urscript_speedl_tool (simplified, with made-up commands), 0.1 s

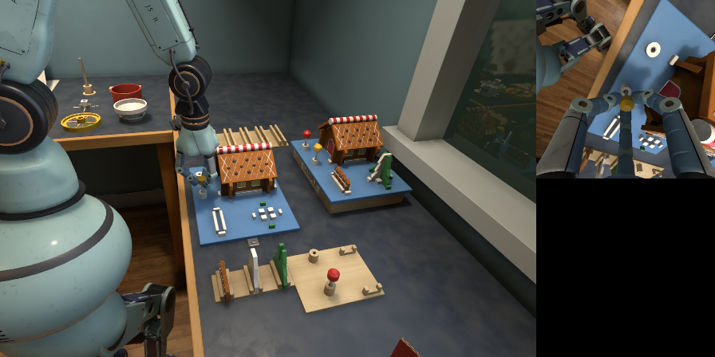R -138 466 630, 1 100 1, 96 -1 27, 16, tips 0 -15 146, 16 9 146, -14 8 146. Base. Camera 532, 3 58 81, 100 -5 0

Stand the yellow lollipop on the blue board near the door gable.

speedl(in_tool([0.000, 0.000, 0.000, 0.00, 0.00, 0.00]), a=5)
rq_move(217)
set_thumb([0.000, -0.023, 0.001])
set_index([0.023, 0.022, 0.001])
set_middle([-0.022, 0.010, 0.001])
set_base([0.000, 0.000, 0.00])
